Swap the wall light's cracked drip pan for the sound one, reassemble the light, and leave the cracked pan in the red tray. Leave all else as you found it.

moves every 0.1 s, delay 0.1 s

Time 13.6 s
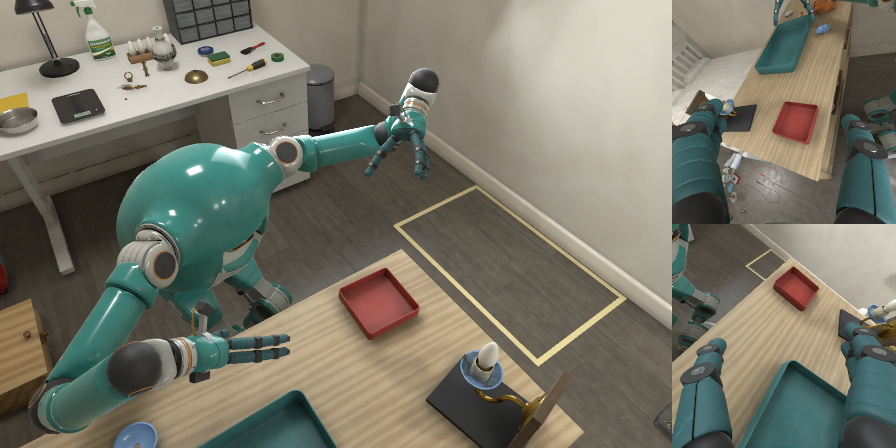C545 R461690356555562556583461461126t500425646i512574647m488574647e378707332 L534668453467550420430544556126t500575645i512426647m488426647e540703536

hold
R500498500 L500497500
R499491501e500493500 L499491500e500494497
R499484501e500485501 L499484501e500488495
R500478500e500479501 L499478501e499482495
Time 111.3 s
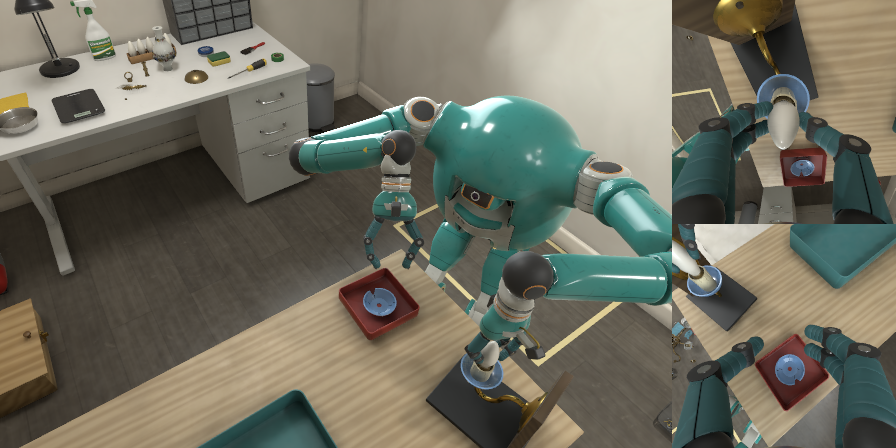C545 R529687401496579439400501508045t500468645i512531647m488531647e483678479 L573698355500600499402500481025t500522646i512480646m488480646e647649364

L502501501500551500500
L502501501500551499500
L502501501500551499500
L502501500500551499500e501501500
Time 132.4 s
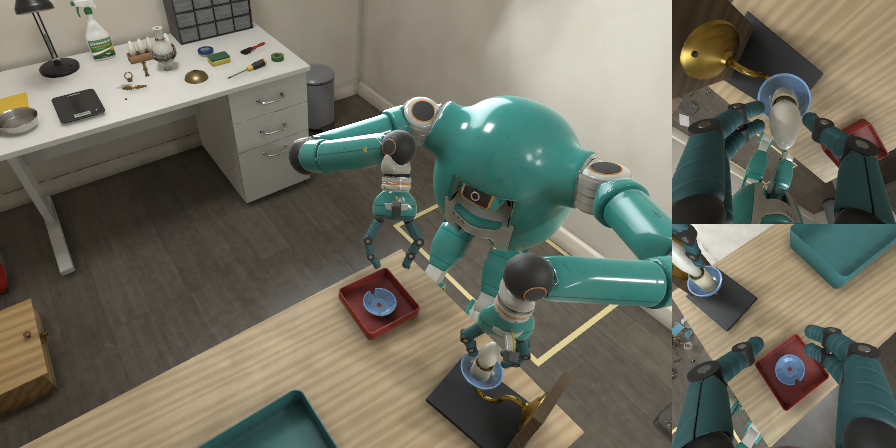C545 R529687401496579439400501508045t500468645i512531647m488531647e483678479 L574699355500600499400500502041t500530645i512471647m488471646e647649364

L500500500500449500500
L500500500500448500500
L500500500500448500500e500493502
L500500499499449500500
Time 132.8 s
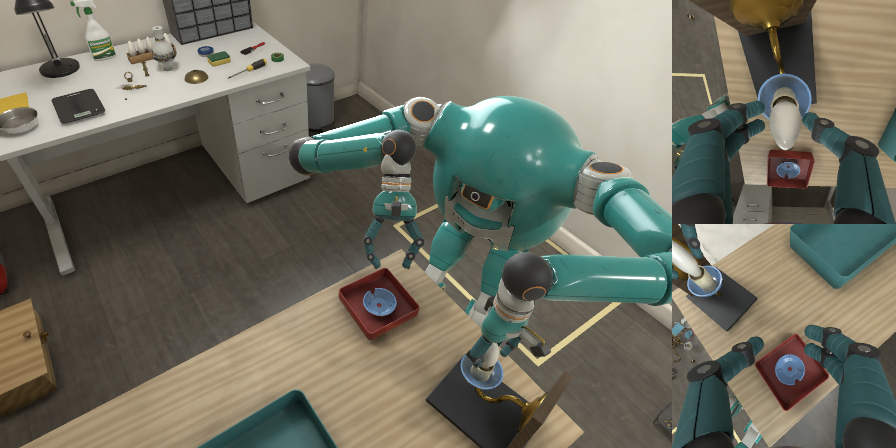C545 R529687401496579439400501508045t500468645i512531647m488531647e483678479 L574699355500600500428500431041t500530645i512471647m488471646e647647364

L500499500499449500500
L500500500500448500500
L500500500500448501500
L500500500500449501500e501494502
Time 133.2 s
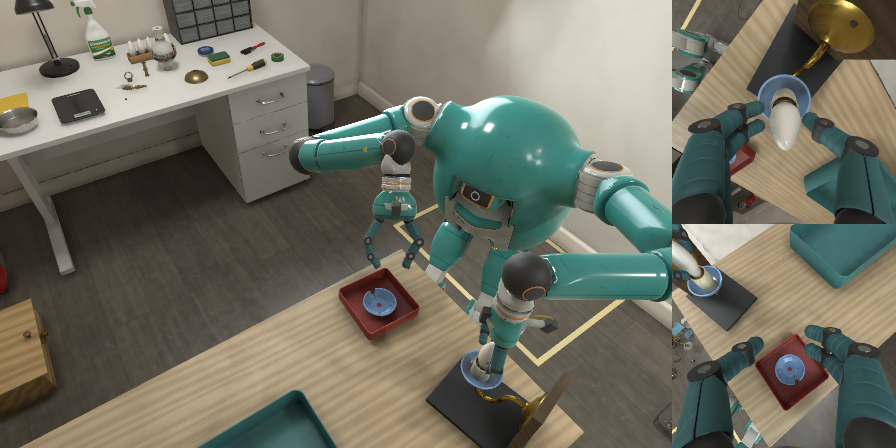C545 R529687401496579439400501508045t500468645i512531647m488531647e483678479 L573699355501600500498500400041t500530645i512471647m488471646e647646365

L500500500500449500500
L500499500500449500500
L500500500500449500500
L501500500500460500500
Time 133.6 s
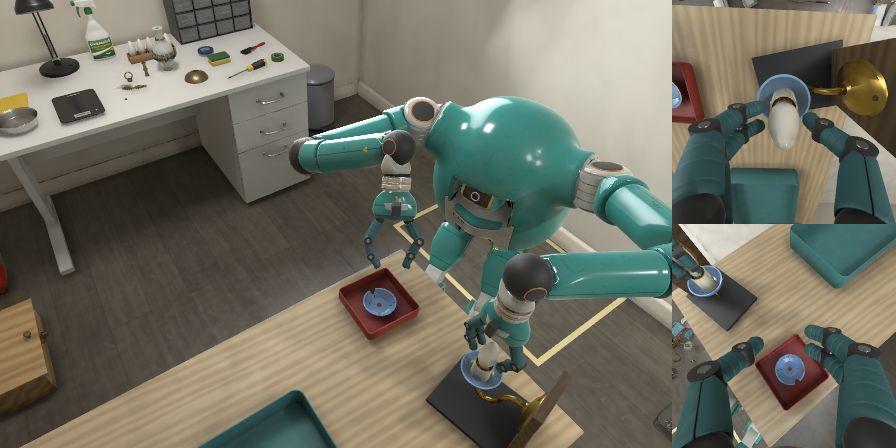C545 R529687401496579439400501508045t500468645i512531647m488531647e483678479 L573698355500600500569500427041t500530645i512471647m488471646e647643366

L500500500500481500500
hold
hold
hold
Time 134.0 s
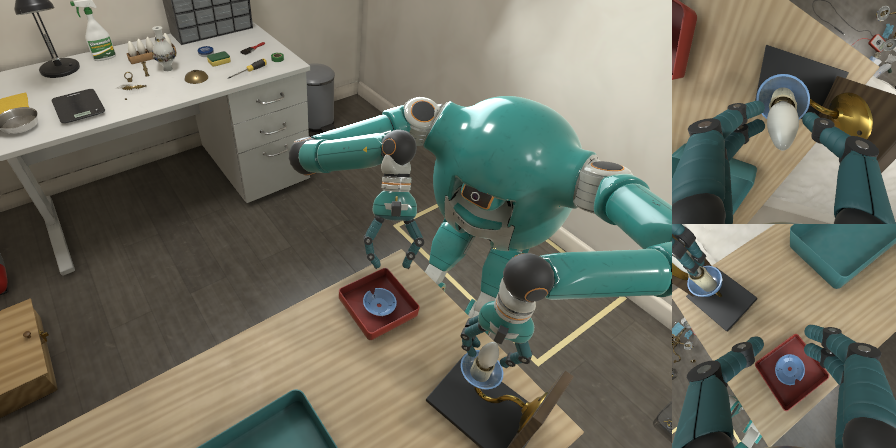C545 R529687401496579439400501508045t500468645i512531647m488531647e483678479 L574699355500600501585500448041t500530645i512471647m488471646e647643366

Lt500495500i500505500m500505500
hold
Lt500495500i500505500
Lt500495500i500505500m500505500
Lt500495500i500505500m500505500
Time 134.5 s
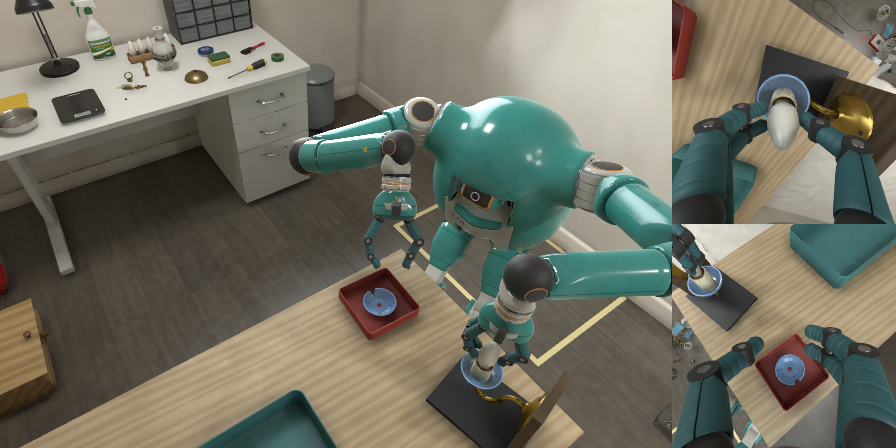C545 R529687401496579439400501508045t500468645i512531647m488531647e483678479 L574699355500600501585500448031t500524646i512476647m488476646e647643366

Lt500501500i500505500
Lt500501500i500505500m500499500
Lt500495498i500502499m500502499
Lt500488496i500506498m500507498
Lt500485495i500507497m500509497
L500500500500511500500t500487496i500508497
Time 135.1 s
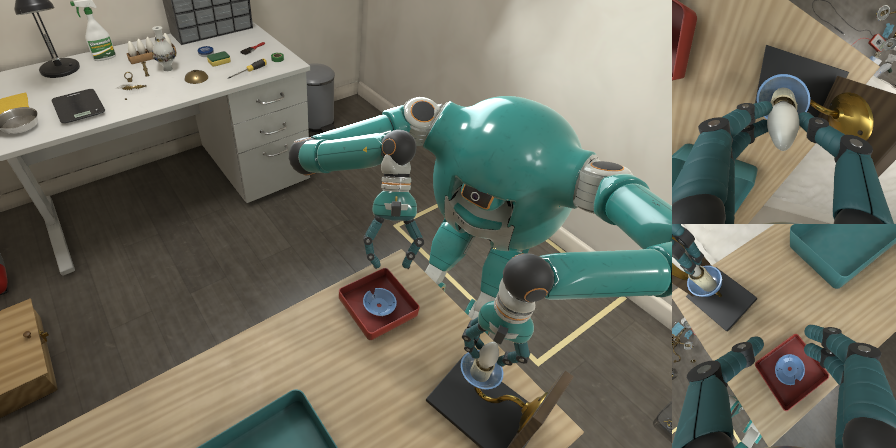C545 R529687401496579439400501508045t500468645i512531647m488531647e483678479 L574699355500600501585500448026t500522645i512480647m488478646e648643366

L500500500500532500500e500500500
L500500500500546500500
L500500501500550500500
L500500501500550500500
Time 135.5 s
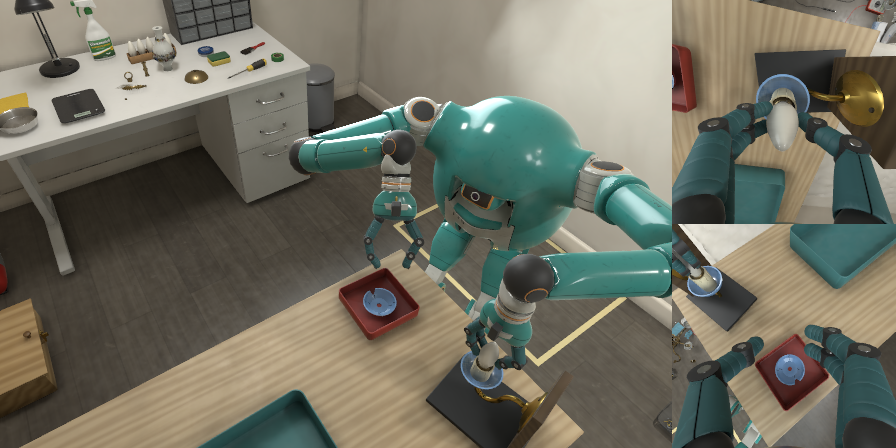C545 R529687401496579439400501508045t500468645i512531647m488531647e483678479 L574699355500600500549500413025t500522645i512480646m488479646e648644365

L500500501500550500500t500486495i500509497m500510497
L500500501500551499500t500484495i500511497m500511497
L500500502500551499500t500483494i500511496e498503499
L500500502501551499500m500511497
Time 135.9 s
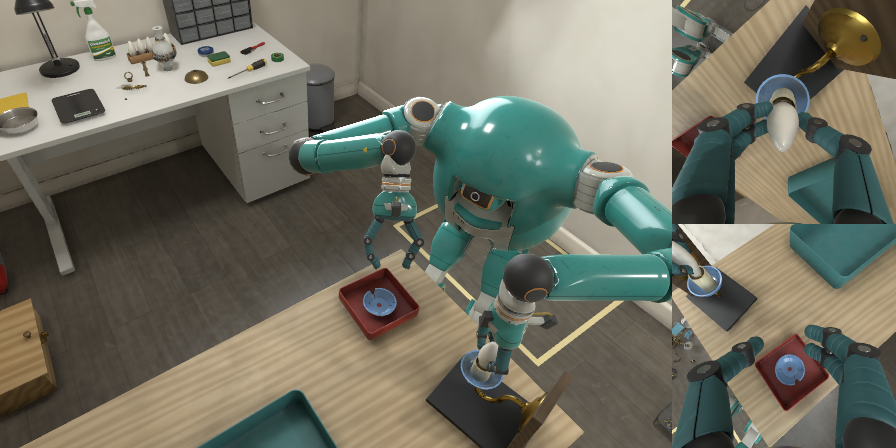C545 R529687401496579439400501508045t500468645i512531647m488531647e483678479 L573699355500600499475500403025t500522645i512480646m488479646e647647365

L501500502501551500500
L501500502500550500500
L501500502500550499500e499503499
L501500502501550499500
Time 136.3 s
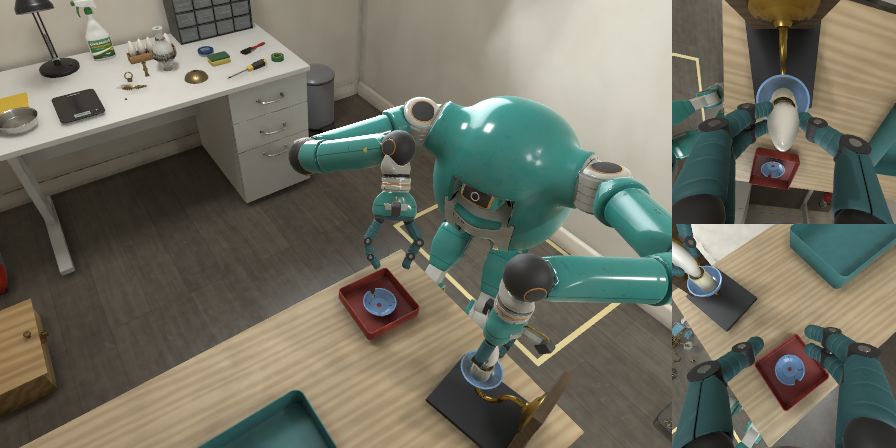C545 R529687401496579439400501508045t500468645i512531647m488531647e483678479 L573699355500600499414499448025t500522645i512481646m488479646e647649364

L501500502501551499500
L502500502500551500500e501503499
L502500502500550500500
L502500501500550499500
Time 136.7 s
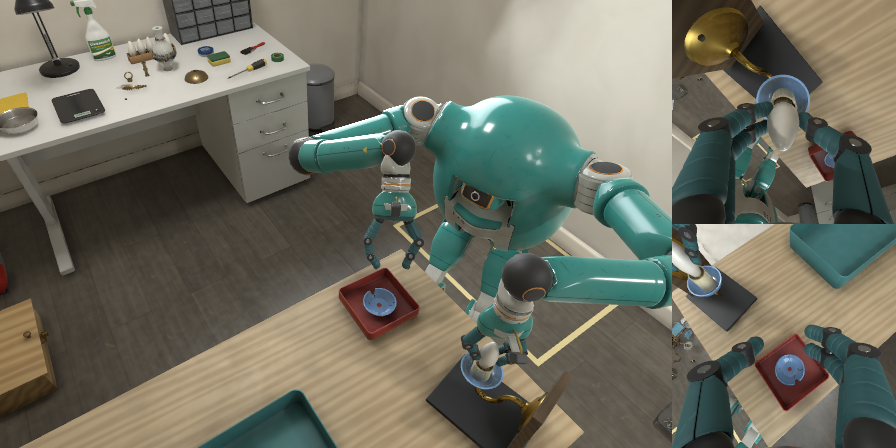C545 R529687401496579439400501508045t500468645i512531647m488531647e483678479 L573699355499600499403499522025t500522645i512481646m488479646e648650364

L502500501500551499500
L502500501501550499500e501501500
L502500501500550499500
L502500500500550499500
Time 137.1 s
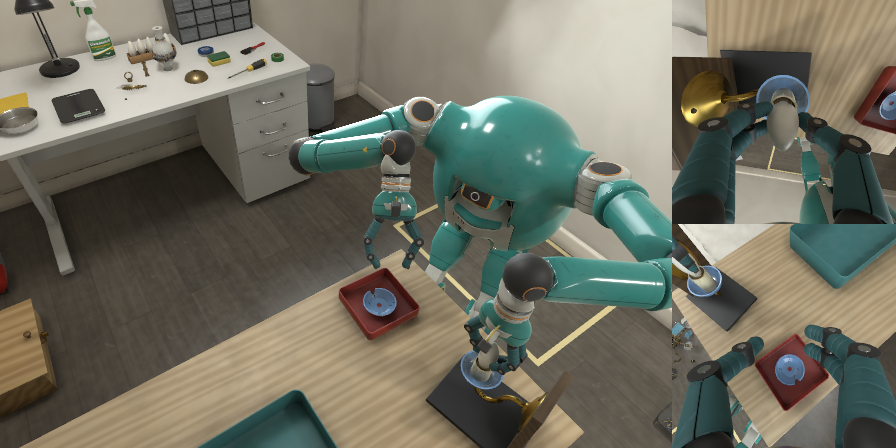C545 R529687401496579439400501508045t500468645i512531647m488531647e483678479 L573699355499600500445499584025t500522645i512480646m488479646e647652363

L503500500500551499500
L502500500500551499500
L502500500500551500500
L501500499500539500500
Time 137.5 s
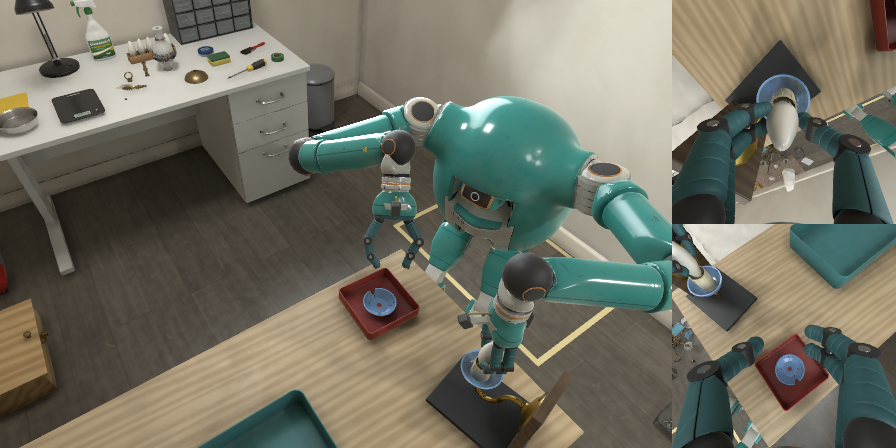C545 R529687401496579439400501508045t500468645i512531647m488531647e483678479 L573699355500600500519500598025t500521645i512479646m488479646e647654363

L500500499500519500500
L499500500t500484494i500515496m500509497
hold
hold
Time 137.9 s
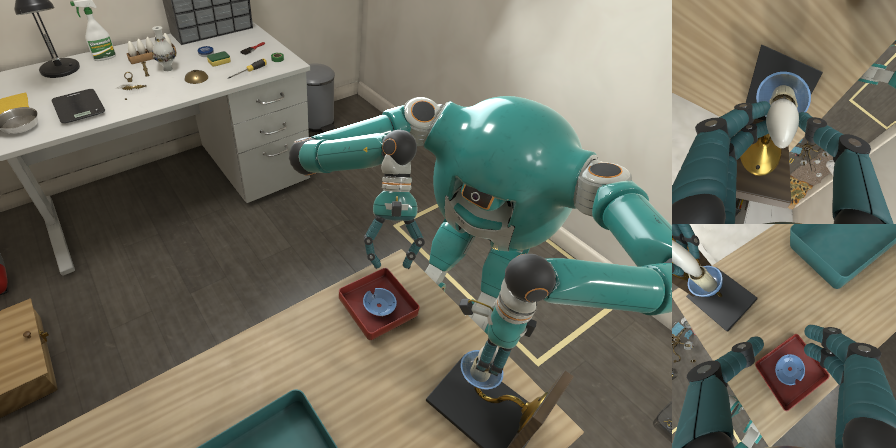C545 R529687401496579439400501508045t500468645i512531647m488531647e483678479 L574699355499600500544500590025t500521645i512478646m488481646e647655363

L498500501501523500500e497499500
L498500501501541500500
L497500502500530500500i500516495m500506498
L496500503500512500500
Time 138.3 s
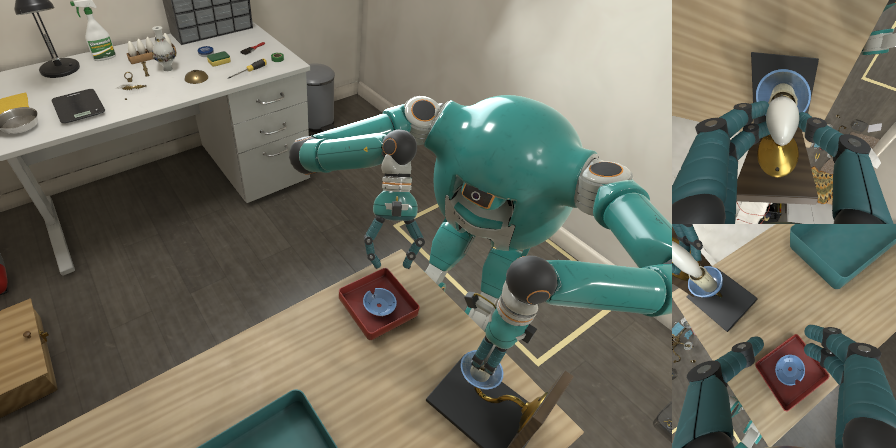C545 R529687401496579439400500508045t500468645i512531647m488531647e483678479 L575699354500600500573500568022t500521645i512477647m488485645e648655363

Li500518494m500502499
hold
L496499504
L496498504
L496497504
hold
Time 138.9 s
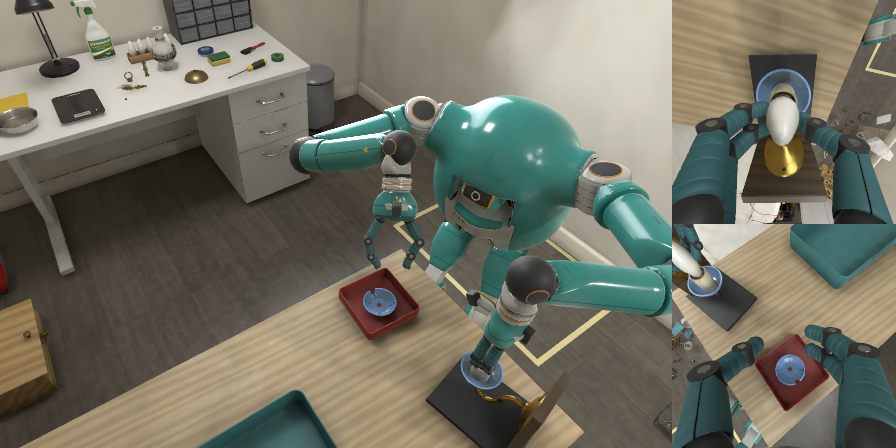C545 R529687401496579439400500508045t500468645i512531647m488531647e483678479 L575699354500600500575500566023t500521645i512477647m488483645e647655363

L496497504
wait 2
Lt500492498i500509498m500502500
L496498504t500499500i500501500m500501500
Lt500501500i500499500m500499500
L497499504t500502500i500497500m500497500
Lt500503499i500496499m500496499
L498498502t500508500i500493500m500491500
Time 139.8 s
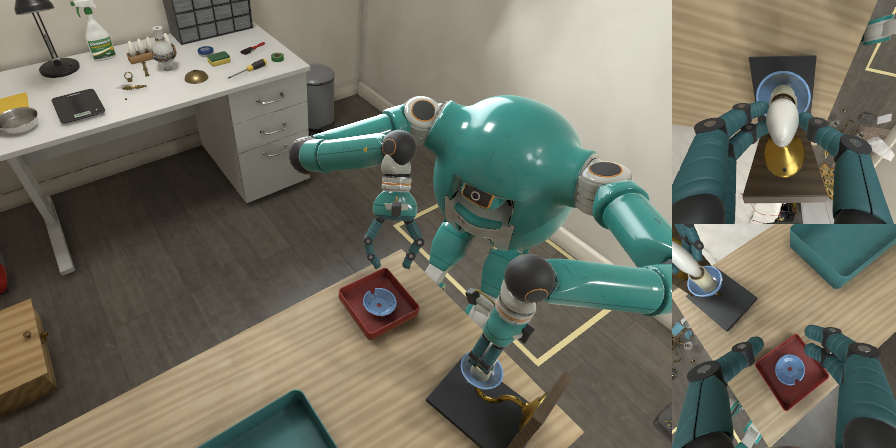C545 R529687401496579439400501508045t500468645i512531647m488531647e483678480 L574699355500600500576500566030t500524646i512474647m488479646e647655363

L498489501t500518499i500485499m500480500
L500477501t500519500i500485500m500473500
L501465501t500513500m500483500
L503457502m500494500e497475507
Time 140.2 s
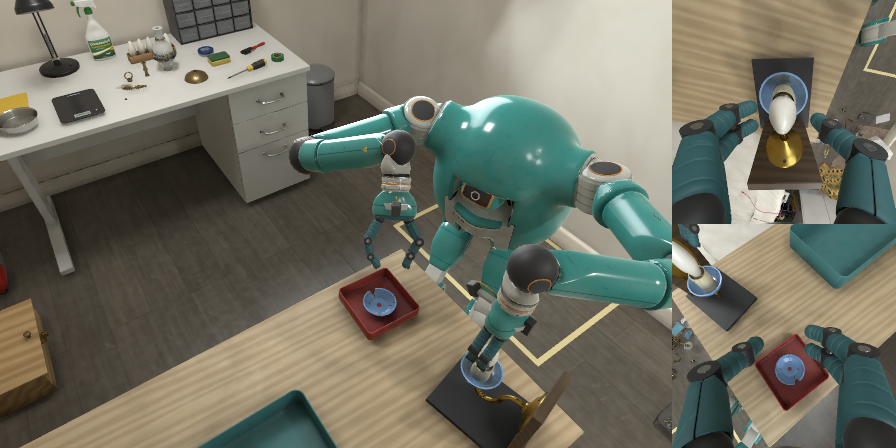C545 R529687401496579439400501508045t500468645i512531647m488531647e483678479 L574689355500600500575500566067t500543645i512459647m488456646e646651364

L512455506498500501500e510469509
L523460511495500503500e527472509
L534474516491500505500e545479509
L542487520487500508500e557488510
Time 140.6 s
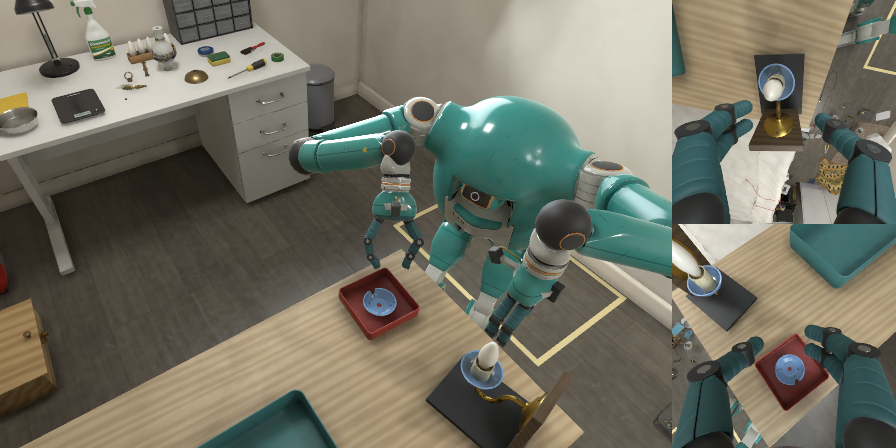C545 R529687401496579439400501508045t500468645i512531647m488531647e483678479 L583673360495600492575509565069t500544645i512458647m488457646e657639368

L544497522485500509500
L544501522485500509500
L543502522486500508500
L541503521487500508500
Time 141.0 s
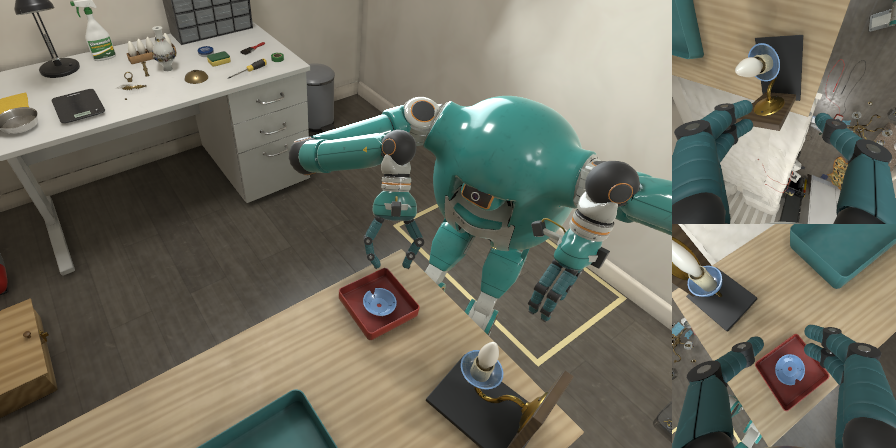C545 R529687401496579439400501508045t500468645i512531647m488531647e483678479 L602672369482593469572534560069t500544645i512458647m488457646e683640374

L534503517489500507500
L526503513492500504500
L513501507496500502500
hold
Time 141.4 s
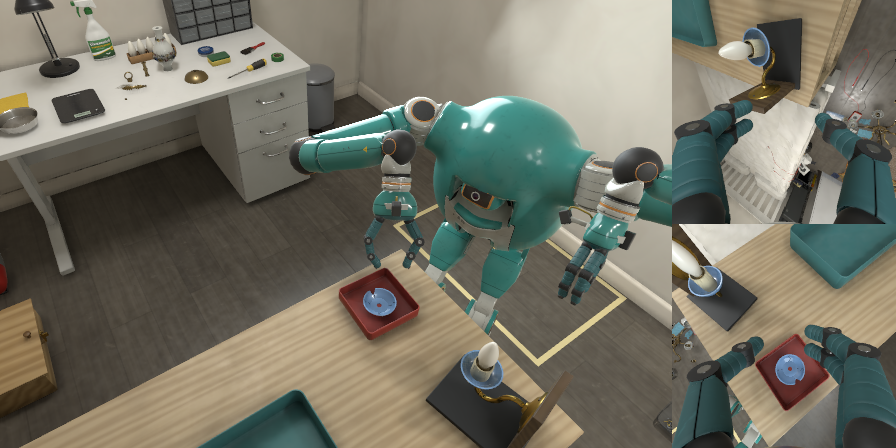C545 R529687402496579439400501508045t500468645i512531647m488531647e483678479 L614673374474586457569548555069t500544645i512458647m488457646e698643382

hold
hold
hold
hold
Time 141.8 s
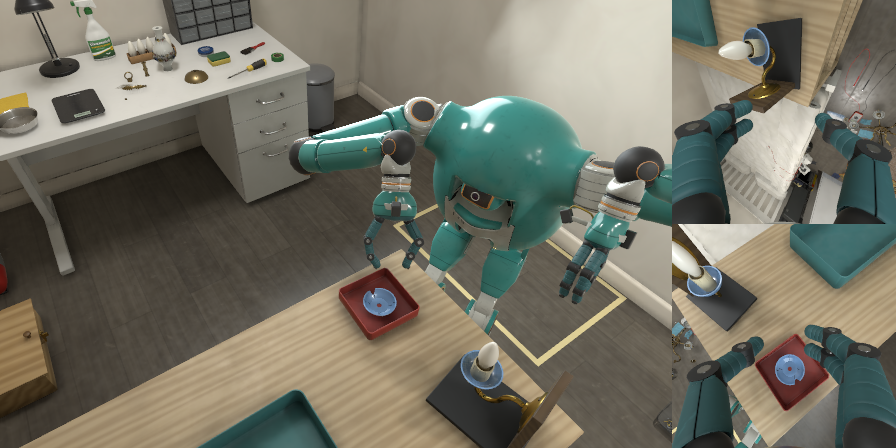C545 R529687401496579439400501508045t500468645i512531647m488531647e483678479 L613673374475587457569547555069t500544645i512458647m488457646e698643382

hold
hold
hold
hold
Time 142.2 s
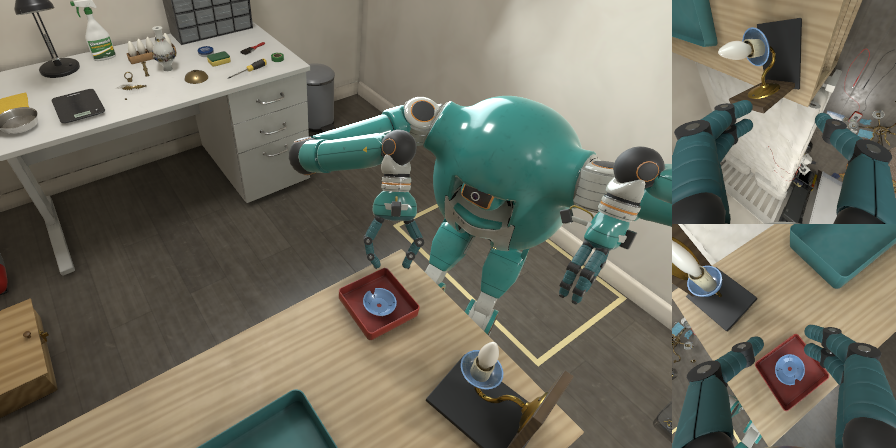C545 R529687401496579439400501508045t500468645i512531647m488531647e483678479 L613673374475587457569547555069t500544645i512458647m488457646e698643382

hold
hold
hold
hold
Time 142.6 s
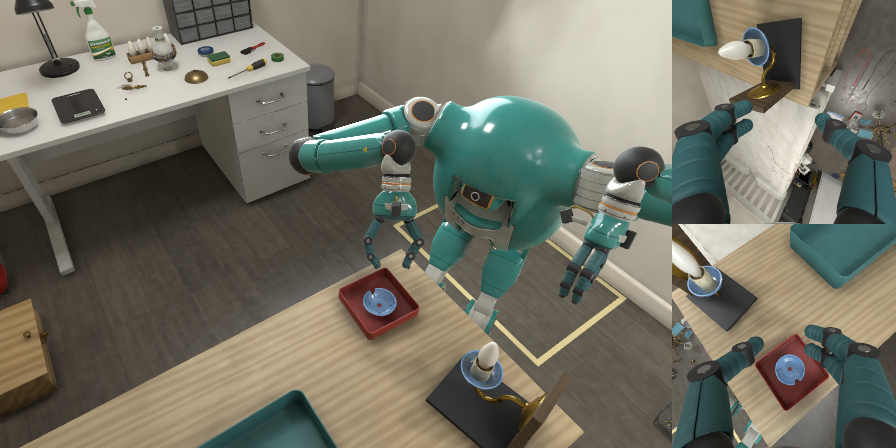C545 R529687401496579439400501508045t500468645i512531647m488531647e483678479 L613673374475587457569547555069t500544645i512458647m488457646e698643382

done
